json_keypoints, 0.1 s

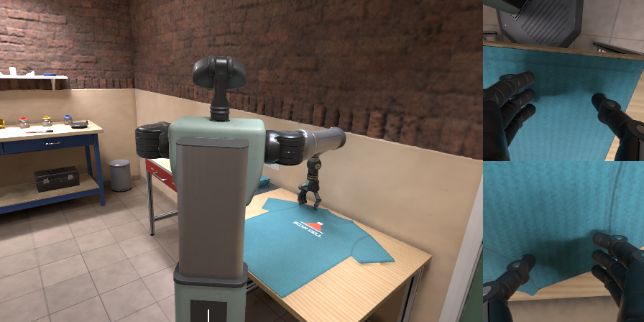R 596 -453 34, 0 0 -100, 76 65 0, 69, tips 0 -44 145, 23 43 147, 0 43 147, -23 43 147. L 233 -23 35, 0 0 -100, 75 66 0, 69, tips 0 44 145, 23 -42 147, 0 -43 147, -23 -43 147. Base. Camera -915 -106 737, 95 3 -30, 4 -100 4
{"right": {"points": [595.9, -453.8, 154.5, 561.8, -482.4, 34.4, 629.7, -424.2, 34.6], "thumb": [0.0, -44.3, 145.2], "index": [23.0, 42.9, 146.6], "middle": [0.0, 42.9, 146.6], "ring": [-23.0, 42.9, 146.6]}, "left": {"points": [232.8, -23.4, 155.1, 266.8, 6.5, 35.3, 199.9, -52.7, 34.9], "thumb": [0.0, 44.4, 145.0], "index": [23.0, -42.4, 146.5], "middle": [0.0, -42.7, 146.5], "ring": [-23.0, -42.7, 146.5]}, "base": [0.0, 0.0, 0.000]}

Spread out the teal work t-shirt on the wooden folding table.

{"right": {"points": [596.0, -454.0, 151.0, 561.7, -482.9, 30.9, 630.2, -424.1, 31.1], "thumb": [0.0, -44.2, 145.2], "index": [23.0, 43.2, 146.6], "middle": [0.0, 43.2, 146.6], "ring": [-23.0, 43.2, 146.6]}, "left": {"points": [233.6, -23.2, 152.5, 267.8, 6.7, 32.7, 200.5, -52.8, 32.3], "thumb": [0.0, 45.2, 144.9], "index": [23.0, -43.4, 146.5], "middle": [0.0, -43.4, 146.5], "ring": [-23.0, -43.3, 146.5]}}
